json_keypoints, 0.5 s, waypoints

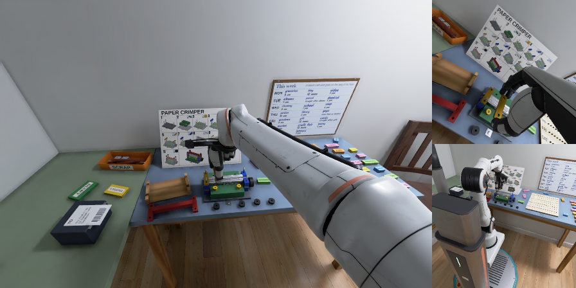R 507 93 144, -1 1 -100, 100 4 -1, 67, tips 21 20 177, 33 108 178, 9 108 178, -14 61 79, -32 59 72. Base. Camera 29 147 577, 84 -9 -54, -11 -99 0
{"arm": {"points": [508.2, 91.2, 264.2, 463.5, 91.2, 144.7, 550.4, 94.6, 143.8], "thumb": [21.5, 19.8, 176.7], "index": [33.5, 108.1, 178.4], "middle": [9.0, 108.0, 178.0], "ring": [-14.3, 61.1, 79.1], "little": [-31.5, 59.1, 72.4]}, "base": [0.0, 0.0, 0.000]}

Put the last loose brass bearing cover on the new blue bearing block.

{"arm": {"points": [543.3, -35.0, 252.7, 506.9, -33.7, 132.7, 579.4, -34.8, 132.6], "thumb": [22.5, 33.0, 175.4], "index": [32.7, 102.9, 177.5], "middle": [9.0, 101.1, 176.7], "ring": [-14.5, 61.5, 78.8], "little": [-30.6, 59.1, 73.1]}, "base": [0.0, 0.1, 0.000]}
